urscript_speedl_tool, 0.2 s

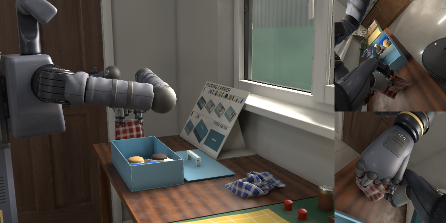R -130 366 1715, 6 100 2, -31 0 95, 0, tips 15 31 123, 21 45 124, 6 41 122, -10 43 56, -22 42 51. L -209 368 1689, 9 100 3, -31 0 95, 0, tips 14 -37 125, 23 -51 124, 6 -49 126, -10 -43 56, -22 -41 51. Base. Camera 508, -1 19 98, 100 3 0

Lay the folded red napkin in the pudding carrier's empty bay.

speedl(in_tool([0.027, -0.154, 0.029, 0.03, -0.17, 0.01]), a=5) # right
rq_move(255) # right
set_thumb([0.000, 0.000, 0.000]) # right
set_index([0.000, 0.000, 0.000]) # right
set_middle([0.000, 0.000, 0.000]) # right
set_ring([0.000, 0.000, 0.000]) # right
set_little([0.000, 0.000, 0.000]) # right
speedl(in_tool([0.028, -0.160, 0.024, 0.00, -0.16, -0.01]), a=5) # left
rq_move(255) # left
set_thumb([0.000, 0.000, 0.000]) # left
set_index([0.000, 0.000, 0.000]) # left
set_middle([0.000, 0.000, 0.000]) # left
set_ring([0.000, 0.000, 0.000]) # left
set_little([0.000, 0.000, 0.000]) # left
set_base([0.000, 0.000, 0.00])
